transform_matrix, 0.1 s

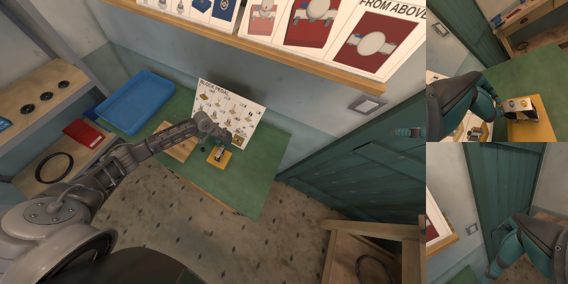R 539 -258 612, 49 29 -82, 50 -87 0, 96, tips 15 -12 123, 21 106 124, 4 106 125, -13 107 122. L 522 149 138, 0 2 -100, -42 91 1, 4, tips 17 -32 124, 17 -59 125, 6 -45 63, -10 -42 56. Base. Head 31 64. Camera 213 32 846, 38 22 -90, 51 -86 0
right matrix: 0.711 0.501 0.493 0.539 0.410 -0.865 0.289 -0.258 0.571 -0.004 -0.821 0.612; gripper: 0.096; thumb: 0.015 -0.012 0.123; index: 0.021 0.106 0.124; middle: 0.004 0.106 0.125; ring: -0.013 0.107 0.122
left matrix: -0.910 -0.416 0.004 0.522 -0.415 0.909 0.015 0.149 -0.010 0.012 -1.000 0.138; gripper: 0.004; thumb: 0.017 -0.032 0.124; index: 0.017 -0.059 0.125; middle: 0.006 -0.045 0.063; ring: -0.010 -0.042 0.056
base: 0.000 0.000 0.000
head: 0.533 1.115

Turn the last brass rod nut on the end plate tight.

right matrix: 0.711 0.501 0.493 0.539 0.410 -0.866 0.288 -0.258 0.571 -0.003 -0.821 0.612
left matrix: -0.692 -0.722 0.010 0.522 -0.722 0.692 0.002 0.147 -0.008 -0.006 -1.000 0.139; gripper: 0.002; thumb: 0.017 -0.034 0.123; index: 0.017 -0.058 0.125
